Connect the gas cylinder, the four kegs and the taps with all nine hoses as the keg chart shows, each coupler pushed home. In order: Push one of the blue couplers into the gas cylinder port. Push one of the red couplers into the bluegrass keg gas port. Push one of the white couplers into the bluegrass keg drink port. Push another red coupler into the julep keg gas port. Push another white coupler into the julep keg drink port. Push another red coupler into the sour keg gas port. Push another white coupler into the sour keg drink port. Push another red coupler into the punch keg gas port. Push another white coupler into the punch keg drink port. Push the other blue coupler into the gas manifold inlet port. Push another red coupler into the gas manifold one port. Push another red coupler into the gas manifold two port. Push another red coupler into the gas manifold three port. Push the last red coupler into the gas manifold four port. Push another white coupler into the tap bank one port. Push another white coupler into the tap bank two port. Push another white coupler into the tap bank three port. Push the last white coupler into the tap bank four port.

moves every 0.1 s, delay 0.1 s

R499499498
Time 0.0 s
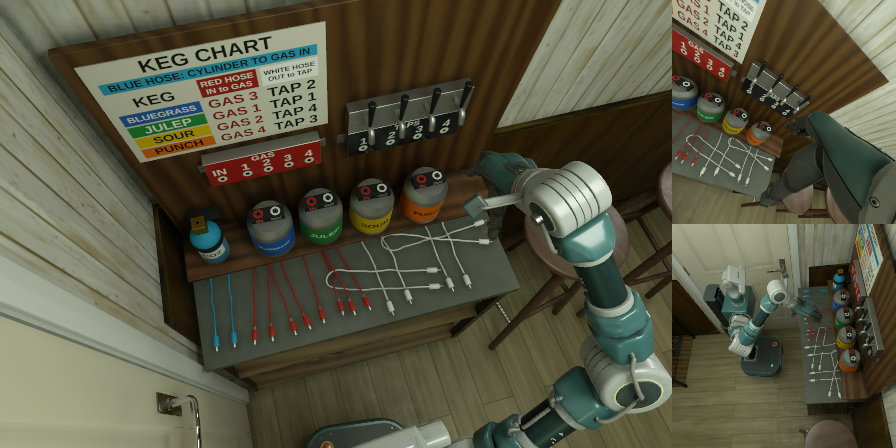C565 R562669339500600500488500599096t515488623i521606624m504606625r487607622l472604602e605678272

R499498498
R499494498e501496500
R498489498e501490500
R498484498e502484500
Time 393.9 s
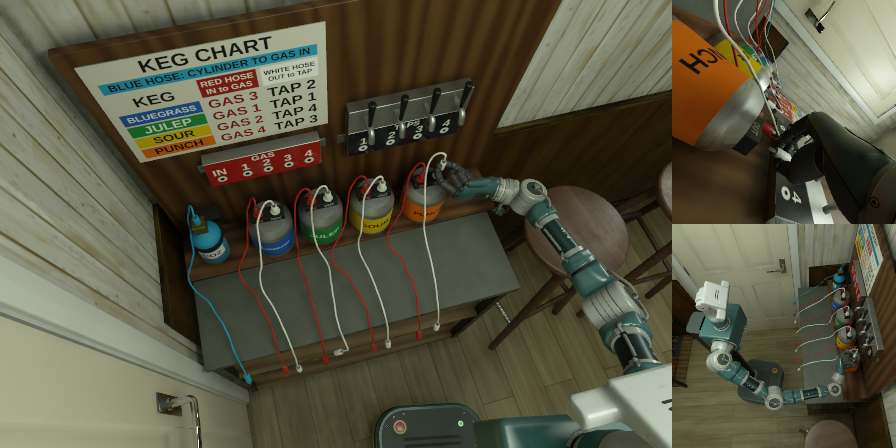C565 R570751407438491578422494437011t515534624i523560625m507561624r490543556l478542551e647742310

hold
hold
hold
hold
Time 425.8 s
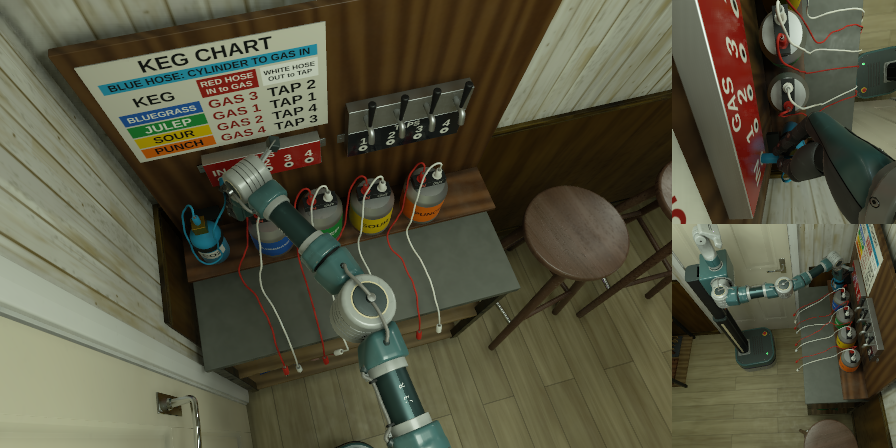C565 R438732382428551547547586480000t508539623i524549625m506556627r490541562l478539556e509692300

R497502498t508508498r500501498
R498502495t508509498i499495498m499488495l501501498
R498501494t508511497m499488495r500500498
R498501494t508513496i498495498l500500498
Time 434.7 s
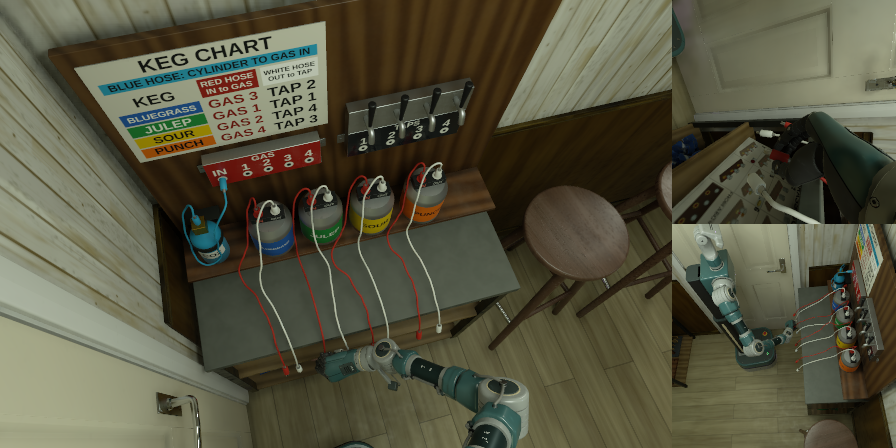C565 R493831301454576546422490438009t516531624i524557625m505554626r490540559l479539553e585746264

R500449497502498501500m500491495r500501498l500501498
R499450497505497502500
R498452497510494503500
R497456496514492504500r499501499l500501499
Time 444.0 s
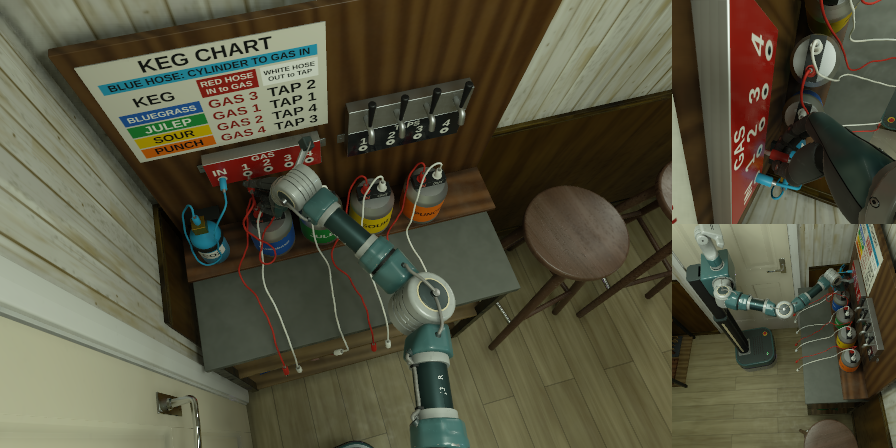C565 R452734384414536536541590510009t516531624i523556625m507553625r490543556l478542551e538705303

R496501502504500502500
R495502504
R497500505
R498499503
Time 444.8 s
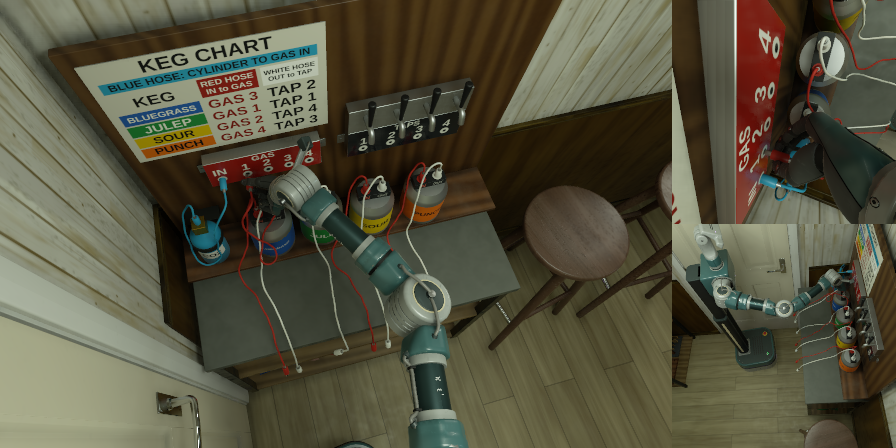C565 R451735386413533537540591513009t515531624i523556625m507554624r490543556l478542551e536706303

R499499498
R500499495
R501499492
R502499491
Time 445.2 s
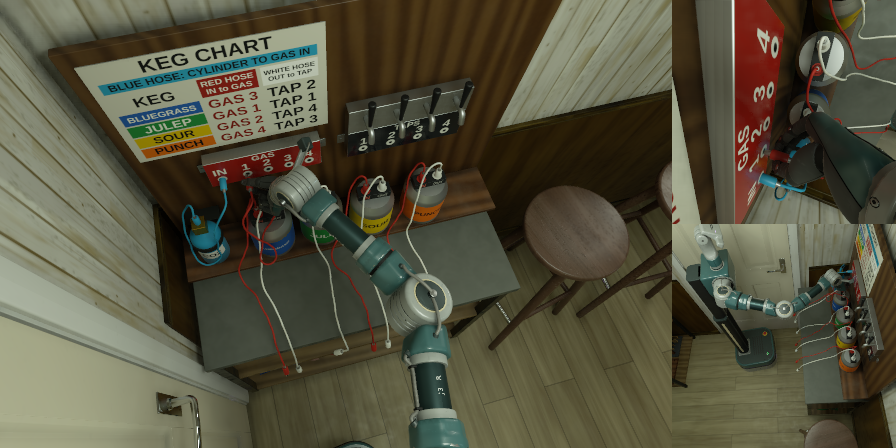C565 R451735385413533537540591513009t515531624i523557625m507554624r490543556l478542551e538706303

R502498493
hold
R499499497
hold
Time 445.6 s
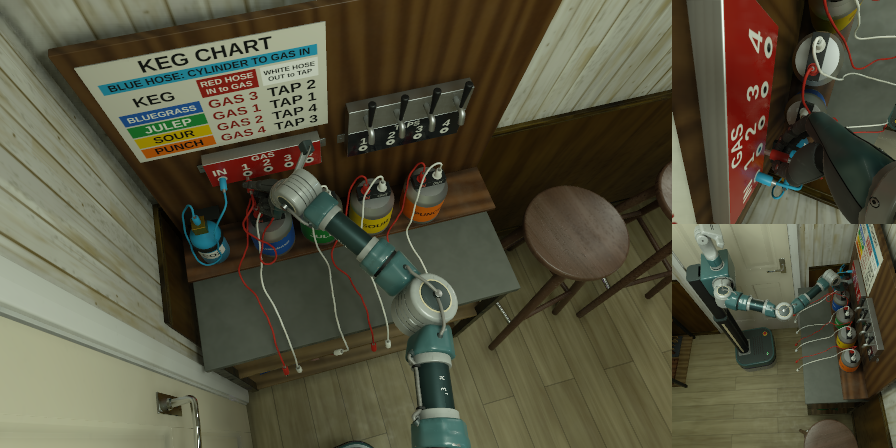C565 R451735384413533537540591513009t515531624i523557625m507554624r490543556l478542551e539707303

R499499498
R501497500502502500500
R501495503503503501500
R500495505502503501500
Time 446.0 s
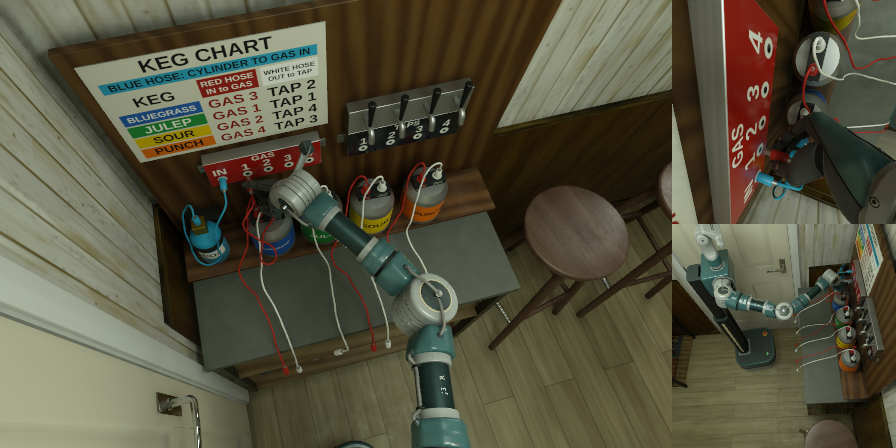C565 R452734385414532540540591514009t515531624i523557625m507554624r490543556l478542551e540707303

R498497506
R498499504
hold
hold
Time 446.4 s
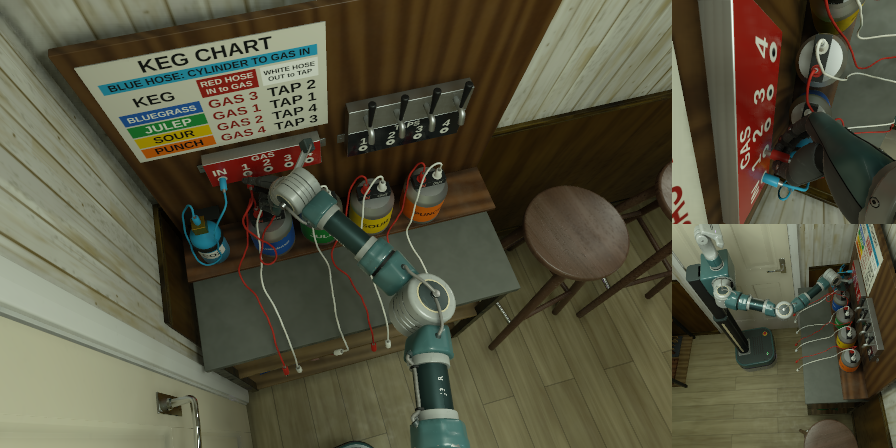C565 R452734386414531541540591514009t515531624i523556625m507554624r490543556l478542551e538706303

hold
R499500498
R499500496
R499501498
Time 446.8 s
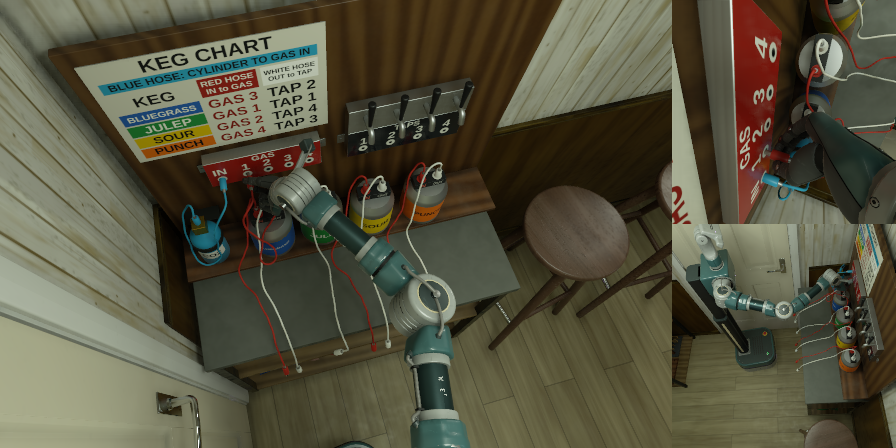C565 R451734386414531541540591514009t515531624i523556625m507554625r490543556l478542551e538706303

R498501500
R497500501
R498499502
R498499502
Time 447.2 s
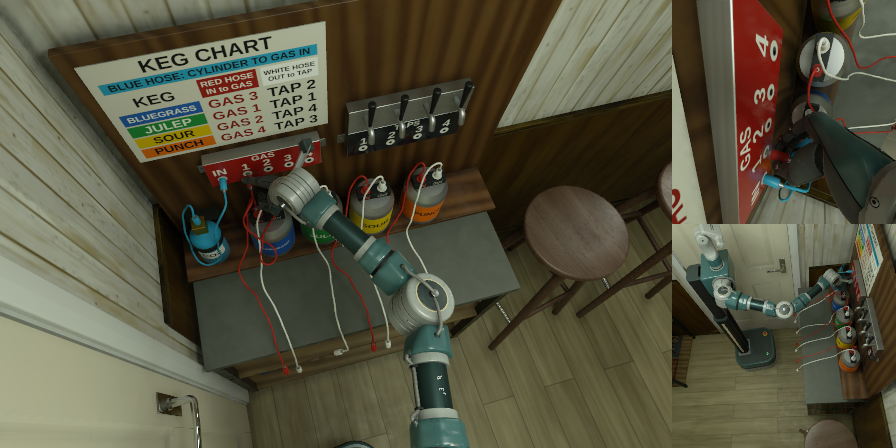C565 R451734387414531541540591514009t515531624i523557625m507553624r490543556l478542551e537706303

hold
hold
hold
R498499503
R498499505
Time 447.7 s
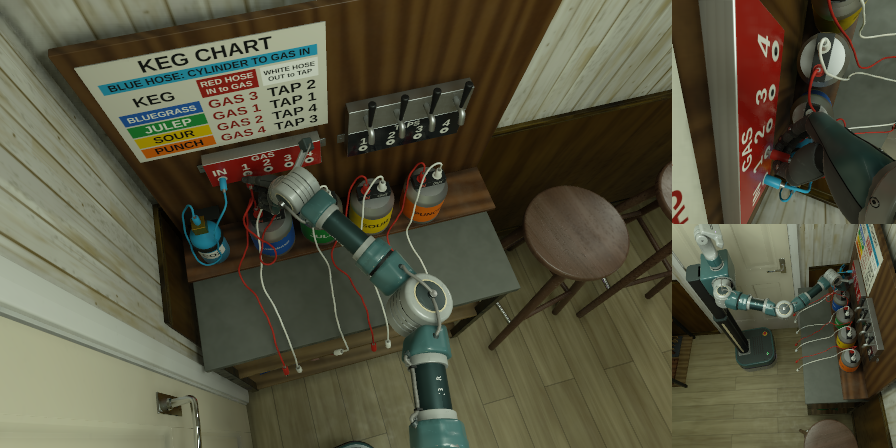C565 R451734387414531541540591514009t515531624i523557625m507553624r490543556l478542551e536706303

R497499504
hold
hold
Rt503515496i500496499m499493497
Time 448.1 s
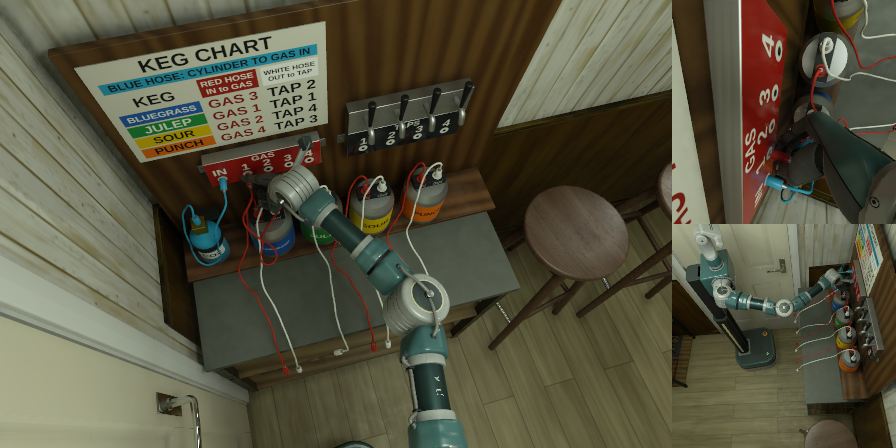C565 R451734388414532541540591514009t514531624i523556625m507554624r490543556l478542551e535706303

Rt501505499i500499500m500497499
R499499501t500499500i500501500m500501500
Rt500499500
Rt500498500i500502500m500502500
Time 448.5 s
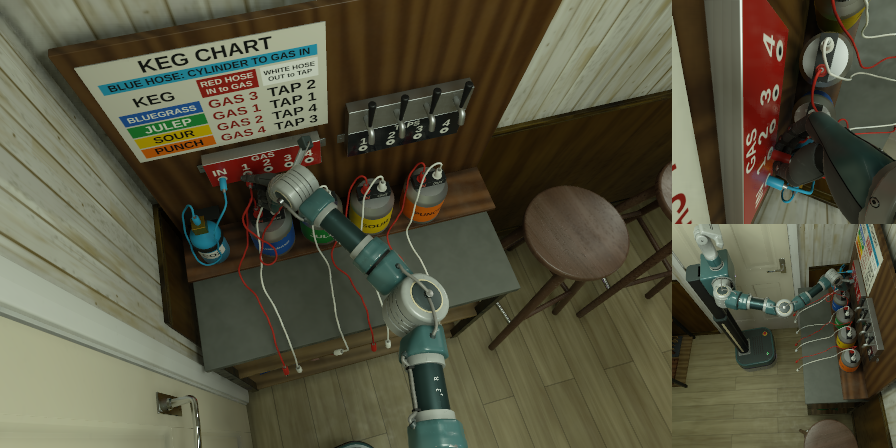C565 R450735389414532541540591514012t514529625i523557625m507555625r490543556l478542551e535706303

Rt501498500i500503500m500502500
Rt501496500i500506500m500507500r500499501l500499501
Rt501498500i501508500m500508500r500499502l500500503
Rt500501500i501508501r500498506l500499503
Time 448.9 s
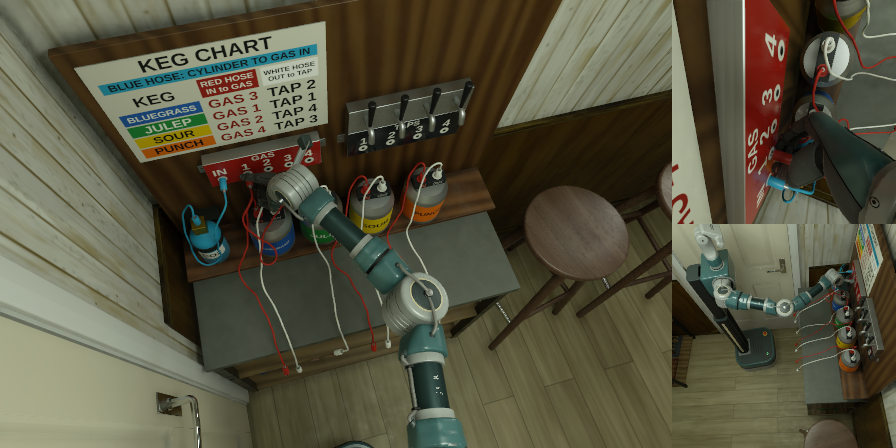C565 R450734389414531541540591514021t515526625i523562624m507562625r490542557l478541553e535706303

Rt500503500i501507501m499504501r500499504l501498506
Ri501505501r500497504
Ri501504501r500498503l500500503
R500500498500501499500r500499503l500500502
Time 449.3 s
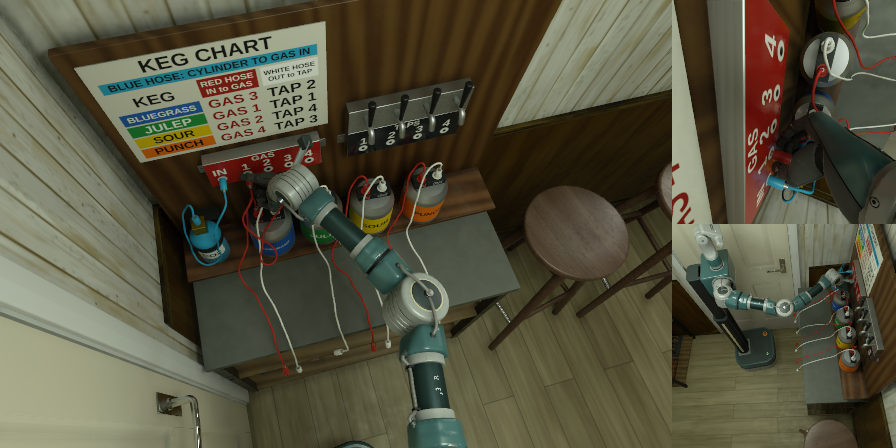C565 R450734389414531541540591514021t515529625i523565625m506565626r490539563l478540558e535706303

R501498494496504498500i502504501r500500502
R501497489491507497500r500500502
R500495486488509496500i500498500r500501502l501500501
R500495485487510496500i499496500
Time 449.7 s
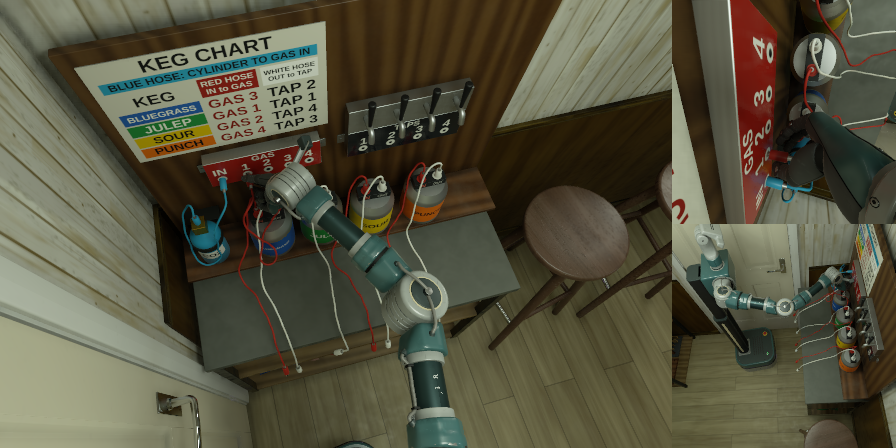C565 R451734386419539544544590501023t515529625i525568626m506565626r490539565l478539559e534703304

R500496485487511496500
R500496486488510496500
R500497490492506497500
R500498495
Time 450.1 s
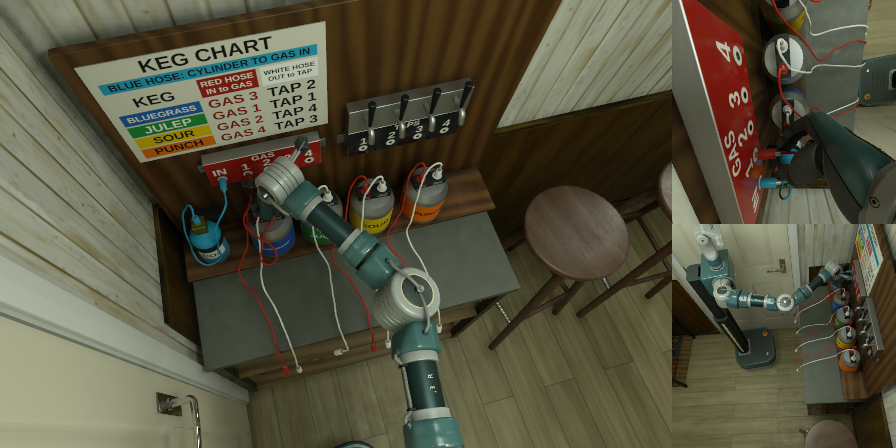C565 R452733381427550547546586481021t515529625i524565626m506565626r490540566l479539560e529699304

hold
hold
hold
R501500498t500503500i500496500m500497500
R502500499t500505500i500494500m500494500
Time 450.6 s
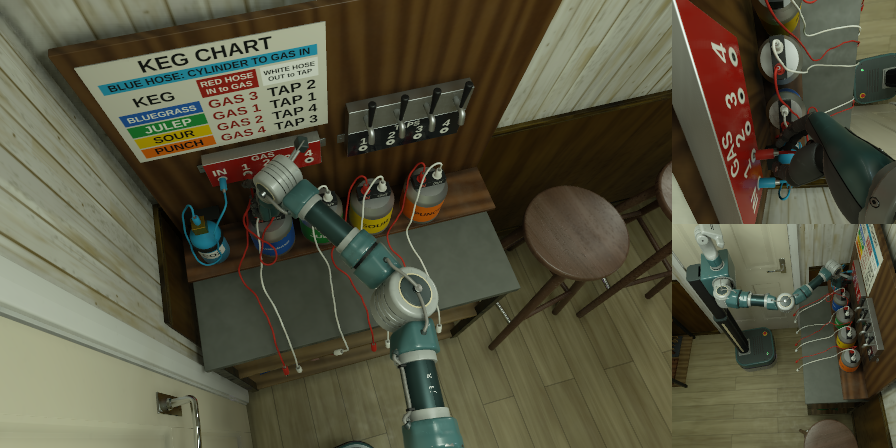C565 R452733381427550547547586480020t515529625i524564626m506564626r490540566l479539560e529699304

R503500499t500505500i500494500
R502500499t500505500i500493500m500494500
R501500498t500505500i500493500m500494500
Rt500505500i500493500m500494500
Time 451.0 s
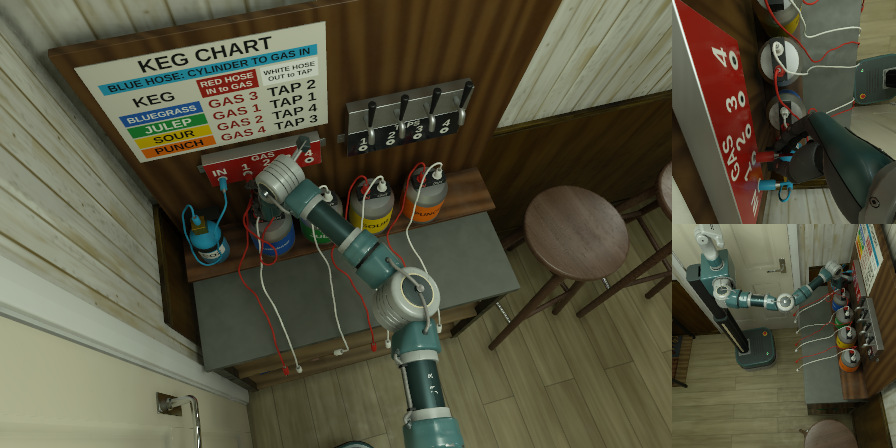C565 R453733382427550547547586480006t515535625i524556626m506557626r490540566l479539560e530700304

Rt500503500i500493499m500494499
R499499499t500500499i500493498m500493499
R498500501m500493499
R497500502500501500500t501504499i499499500m500498499
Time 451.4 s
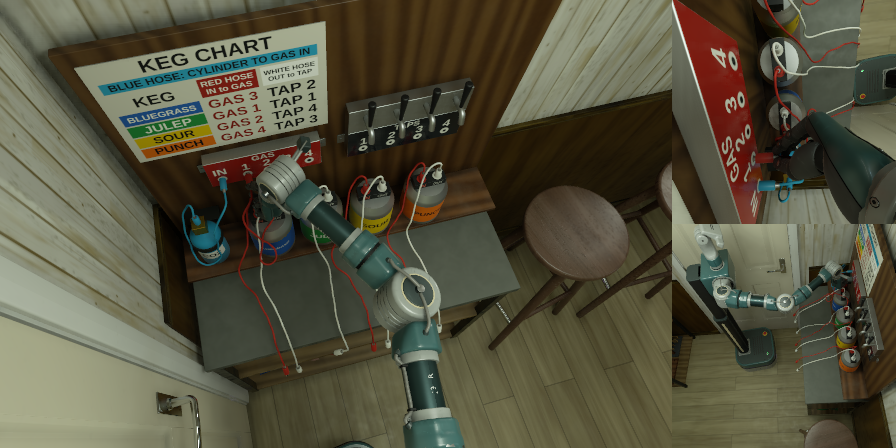C565 R453733382427550547547586480001t514534625i524548625m506552626r490540566l479539560e530700304

R496500504t502512497i498498499m500496497r500500499l500500499
R497499507r500501498l500500498
R496499509r500500497l500500497
R496500511
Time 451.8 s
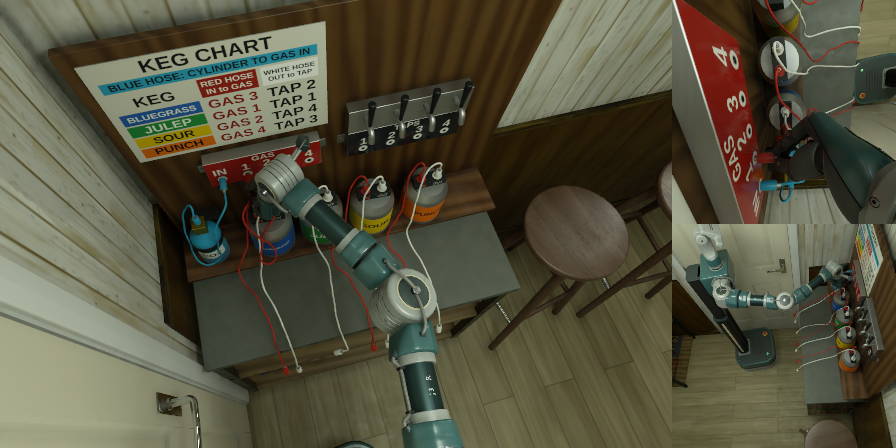C565 R453733382428550547547586479000t514536624i523550625m507553626r490541564l479539558e527699304

R495500511r500500498l500500498
R495499510501500500500
R494499511
R494500512
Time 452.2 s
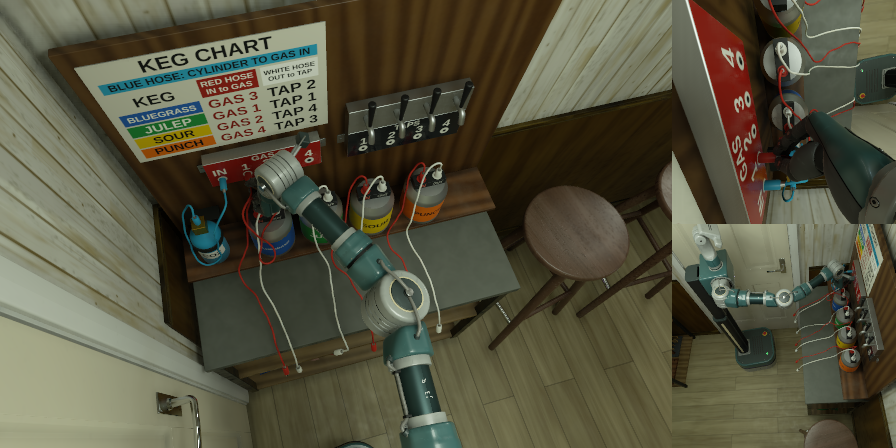C565 R453733384428551547547586479000t513537624i523550625m507554625r490540562l478540556e523697303

R495500509
R495501506
R497501503
R498501500
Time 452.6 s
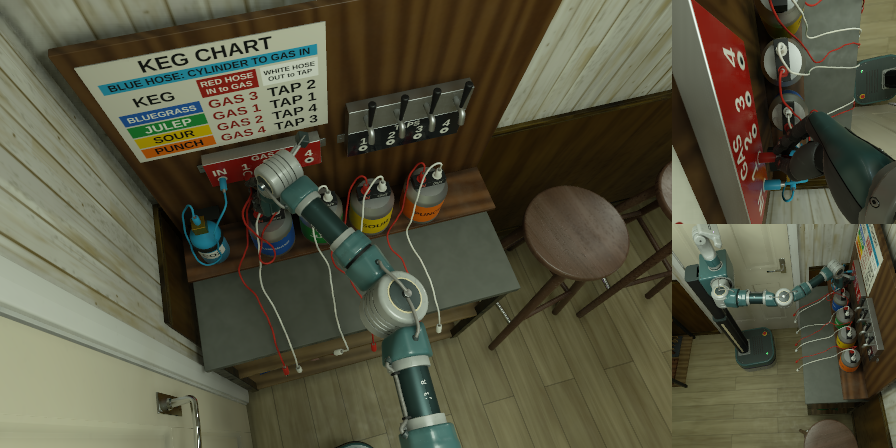C565 R453733384428551547547586480000t513537624i523551625m507554626r490540562l478540556e525698303

R497501500
R497501500
hold
hold
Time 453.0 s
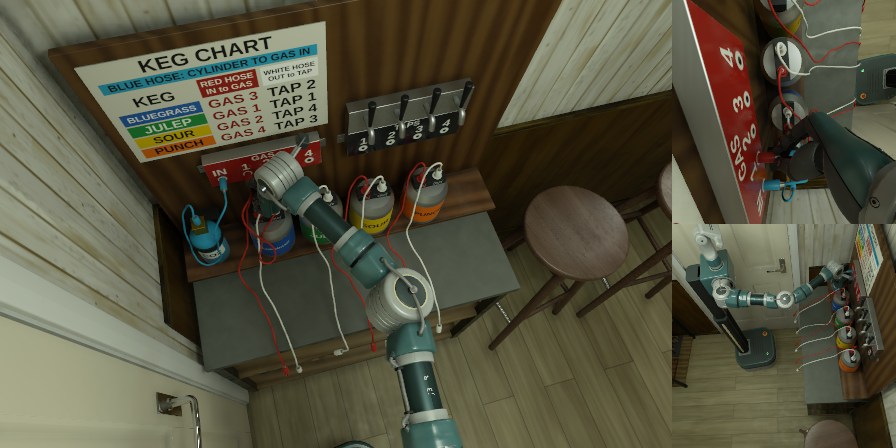C565 R453733383428550547547586480000t514537624i523550625m507554626r490540562l478540556e526698304

Rt502509498m499495498r500501499
R497500500t502504499i500501500m499499499r500500501l501500501
R497500499t502496500i501512502m499507500r500500502l500500502
R499499498t502490500i502515501m500512499r500500503
R504496494t501489500i500512499m500512499r500500502l500500502
R511491489t501490500i499509499m500508500r500500502
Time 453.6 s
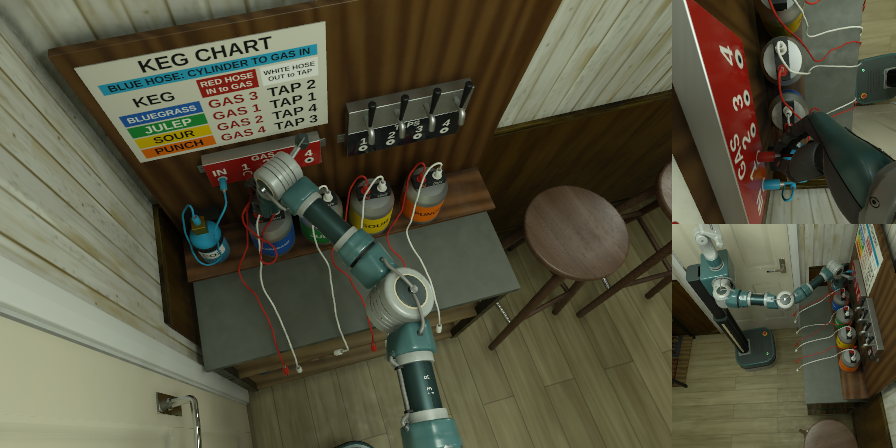C565 R452733383428550547547586480020t515529624i525563626m506565625r490541564l478539558e528699304

R520484481t500496500i499505499
R525480476t500499500i500503500l500500501
R528479472t500501500
R526479471
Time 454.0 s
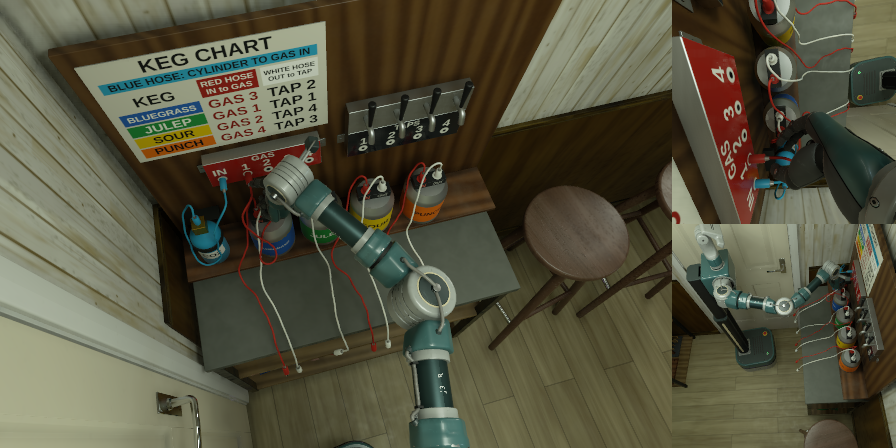C565 R461727376428550548546586480028t515525624i524568625m506568625r490541566l478539559e543699304

R522482475
R516486480
R508492488
R502496495
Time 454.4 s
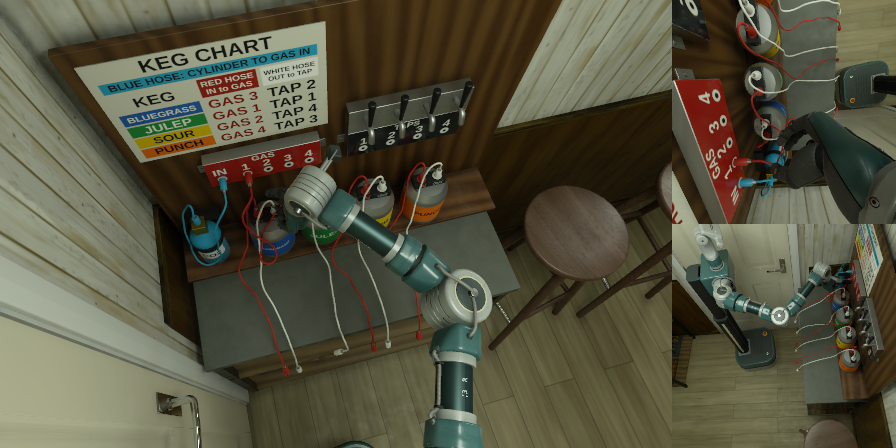C565 R469720367428550548546586480027t515526624i524568625m506568625r490541566l478539559e553698303

hold
hold
R500500498
R500505498e499506500
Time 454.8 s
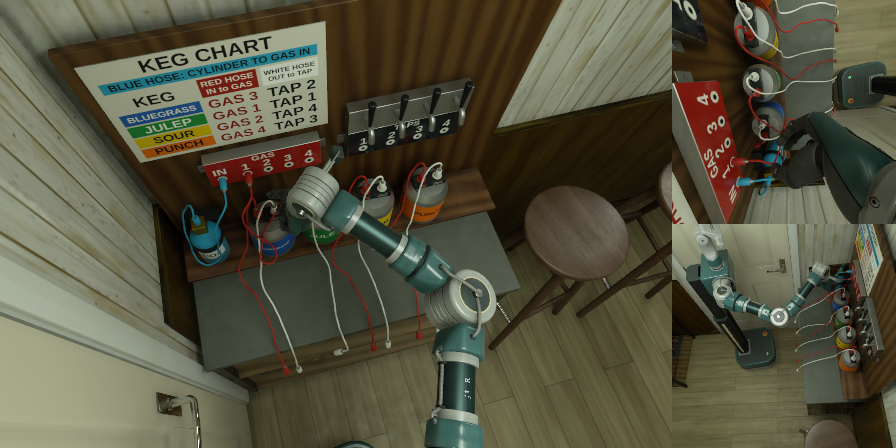C565 R469720367428550548547586480027t515526624i524568625m506568625r490541566l478539559e554698303

R500513498e499513500
R499519499e499518500
R499519499e500519500
R499514498e499518501
